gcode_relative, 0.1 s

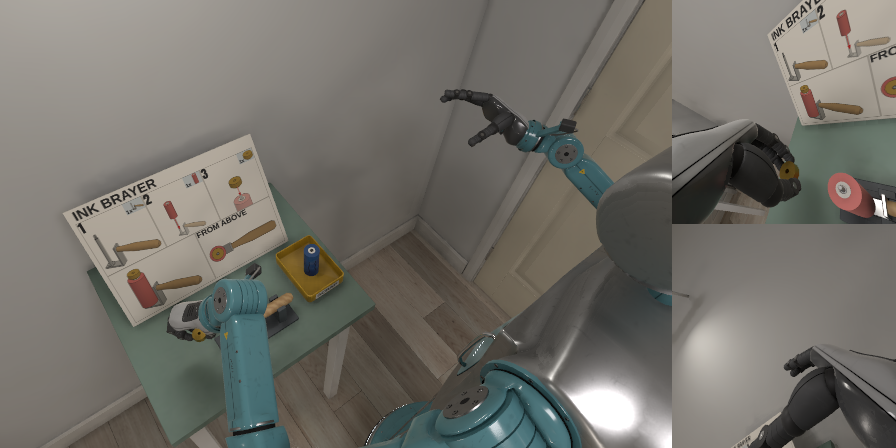R 466 -190 419, 30 95 4, 93 -30 19, 96, tips 15 -12 123, 21 106 124, 4 106 125. L 490 414 142, 0 0 -100, -67 -74 0, 19, tips 15 -30 124, 24 -64 125, 6 -65 124. Base. Camera 77 450 976, 45 -40 -80, -60 -80 6

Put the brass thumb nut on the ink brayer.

T2 G91 G1 X0.2 Y-16.2 Z-0.8 A0.1 B-0.1 C5.1 S4.1
